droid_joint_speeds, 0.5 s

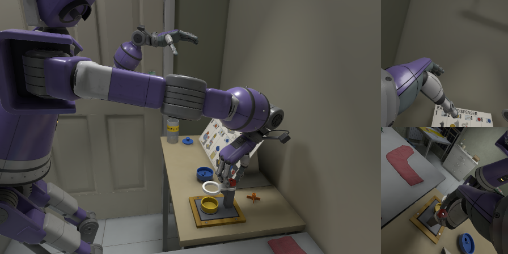R joints 109 39 -107 47 -73 110 11, 494 -368 112, 0 0 -100, -100 5 0, 21, tips 14 29 124, 24 65 125, 6 64 125, -10 43 56. L joints 65 37 -6 116 64 -55 47, 563 139 452, 37 -83 -42, -85 -11 -52, 96, tips 15 12 123, 21 -106 124, 4 -106 125, -13 -107 122. Torso joints 448. Base. Camera 102 -815 532, 43 81 -40, 89 -45 6

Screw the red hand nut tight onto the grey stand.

[-0.17, 0.49, 0.36, 0.23, 0.62, -0.63, 1.72, 0.95, 0.003, -0.008, 0.005, 0.001, 0.004, 0.002, 0.000, 0.003, 0.001, 0.000, 0.000, 0.000, 0.00, 0.00, 0.00, -0.01, 0.00, 0.00, -0.01, 0.00, 0.000, 0.000, 0.000, 0.000, 0.000, 0.000, 0.000, 0.000, 0.000, 0.000, 0.000, 0.000, 0.000, 0.000, 0.000, 0.000]
